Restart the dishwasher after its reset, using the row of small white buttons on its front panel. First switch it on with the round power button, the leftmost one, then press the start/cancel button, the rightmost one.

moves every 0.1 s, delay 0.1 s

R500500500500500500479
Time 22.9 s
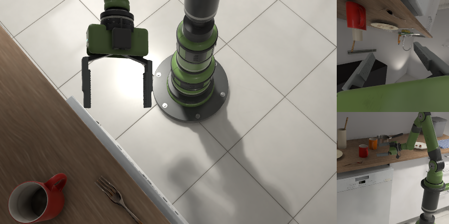C574 R473634287500527404593536511104

R504505498503498503500
R510513494507494506460
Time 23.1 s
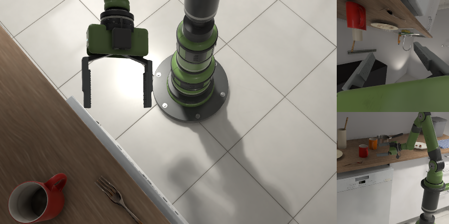C574 R473635287501528404592537512097

R519523490512488512466
R526533487516483517460
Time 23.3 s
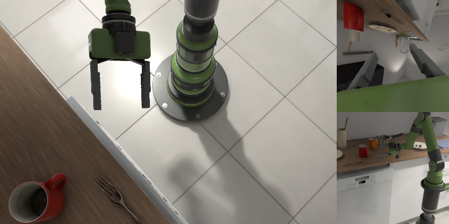C574 R475637285504533406590540518077

R531540484519479523472
R534546482522476527465
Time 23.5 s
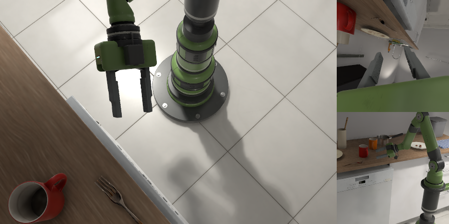C574 R482646282512548413577550538042

R533547481522475530500
R532547481520474532467
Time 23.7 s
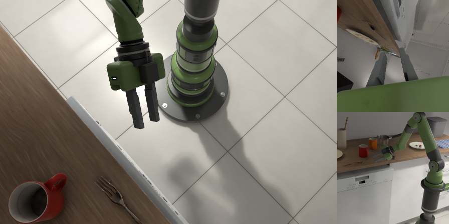C574 R488653279514560421564556553026

R529546480518474533500
R527545479517475534500
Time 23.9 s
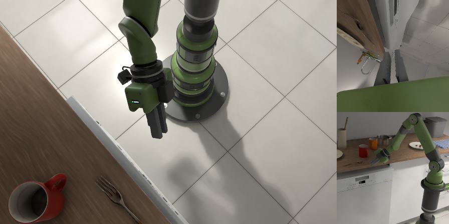C574 R494662275513572432540559570006

R525544477515475536500
R524543477513476537500
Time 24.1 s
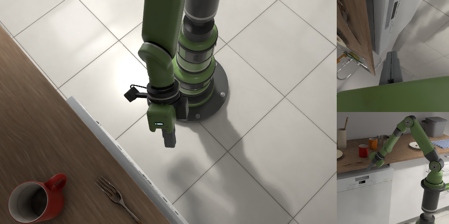C574 R500673269503583445507555583000

R521542475511476537500
R520540472508477538500
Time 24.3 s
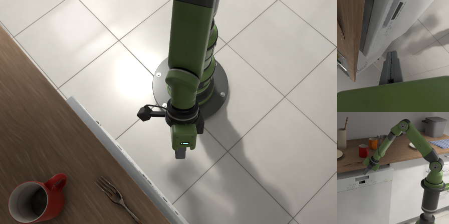C574 R504680266494586450486549586000

R517536471505479537500
R517532472503481535500
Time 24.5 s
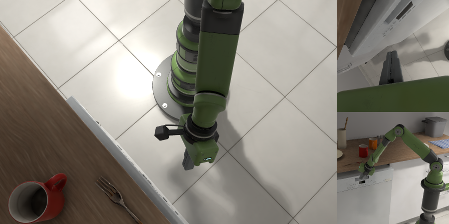C574 R508690259476584452456534583000

R514526476502485529500
R511520481500488523500
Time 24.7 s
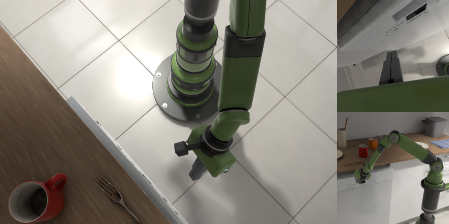C574 R511694255466580451444525579000

R506512488499493514500
R503506494499497507500
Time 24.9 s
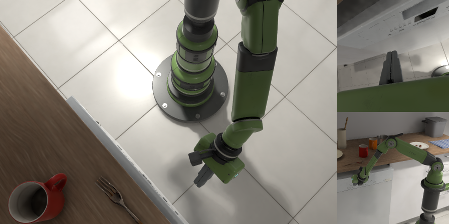C574 R513698251459575448435516574000

hold
hold
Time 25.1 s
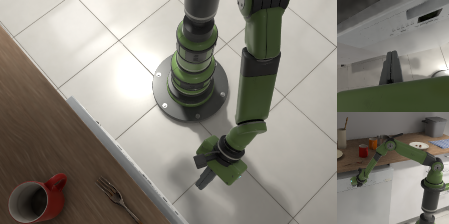C574 R513698251457573447434514573000

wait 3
R498500500
hold
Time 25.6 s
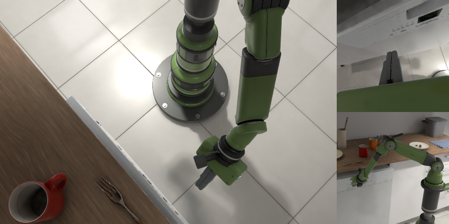C574 R513698251457573447434514574000

hold
hold
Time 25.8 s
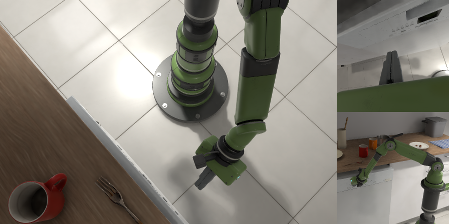C574 R513698251457573447434514574000

R497510495
R493520490
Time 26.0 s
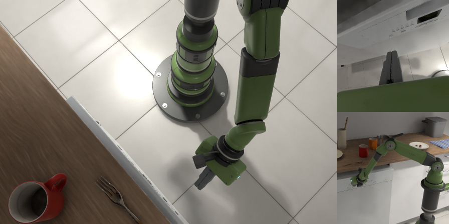C574 R512699250457573447434514574000

R490527486
R489527485
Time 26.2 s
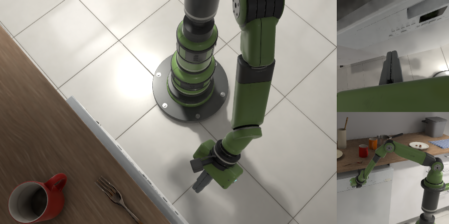C574 R510705247457573448434514574000

R488526484499500501500
R486526483
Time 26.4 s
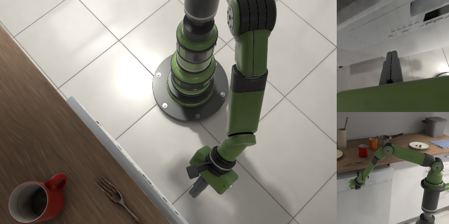C574 R509709245457573447434514574000

R484523481
R482520480
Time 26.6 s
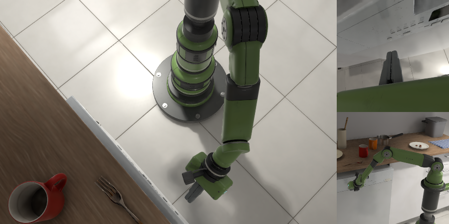C574 R505715241456573447434514574000

R484513483
R488507487
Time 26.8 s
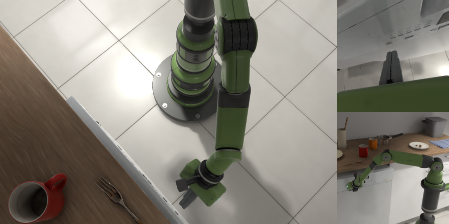C574 R502718237456573447434514574000

R491503491
R493501493
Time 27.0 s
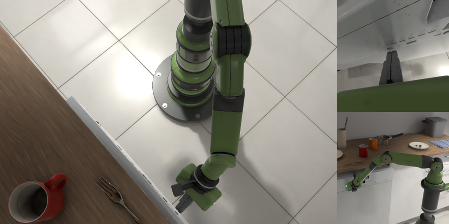C574 R500718236456573447434514574000

R496501496
hold
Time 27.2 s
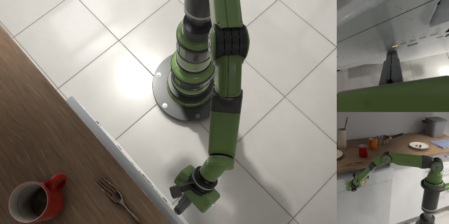C574 R499719235456573447434514574000

hold
R500499500
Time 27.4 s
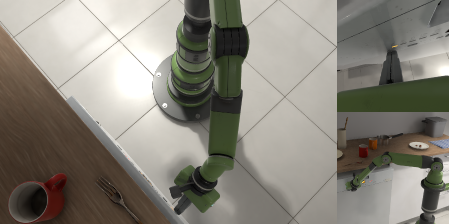C574 R499719235456573447434514574000

R504498505
R505496515500501500500
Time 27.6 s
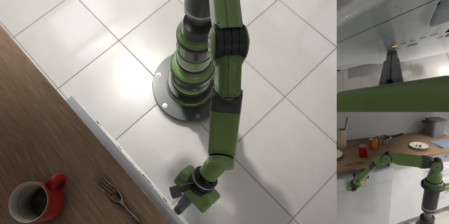C574 R500719235456573447434514574000

R503493526501501500500
R494492536502500500500
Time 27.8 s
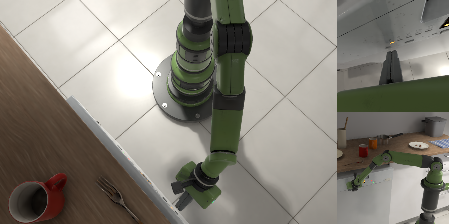C574 R501718239456573447434514574000

R485493543
R477496545502500500500
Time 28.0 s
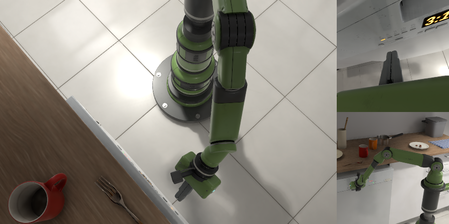C574 R498716248456573448434513574000

R473498544503500500500
R469500542503500500500
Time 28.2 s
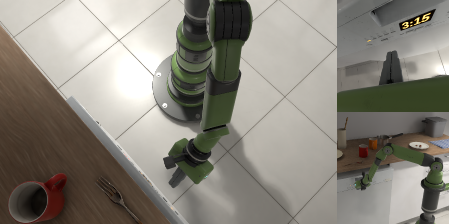C574 R493715257456574449434512574000

R467501540503500500500
R465502538
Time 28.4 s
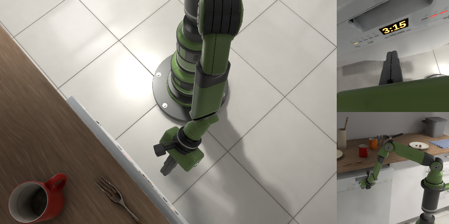C574 R489715263457575450434511574000

R463502536502501500500
R461503533503501500500
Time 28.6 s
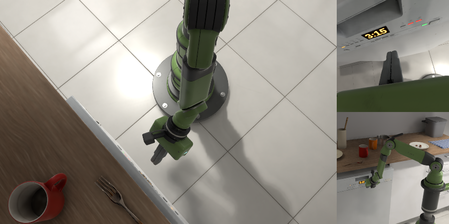C574 R480716272457576451434510574000

R460504530503500500500
R460505523
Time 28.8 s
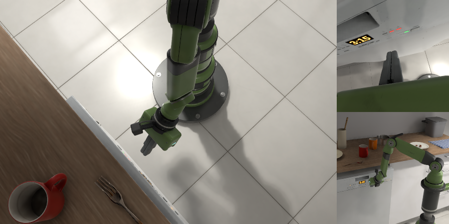C574 R474716277457577453434509575000

R464506516502500501500
R472505506
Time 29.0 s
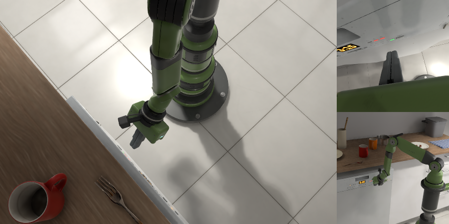C574 R466717281457577453434508574000

R481504498
R488503494
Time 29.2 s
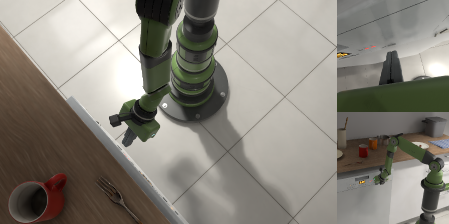C574 R461718282456577454434507575000

R491502494
hold
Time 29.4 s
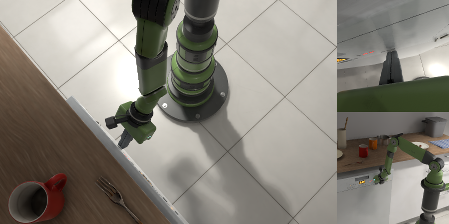C574 R459719281456577454434506575000

hold
R501498502
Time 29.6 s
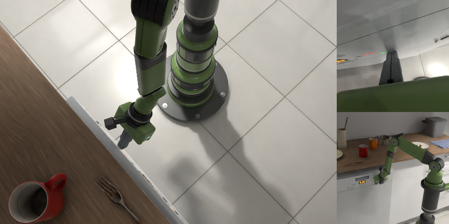C574 R459719281456578455434506574000

R507494507500500500530
R514485514
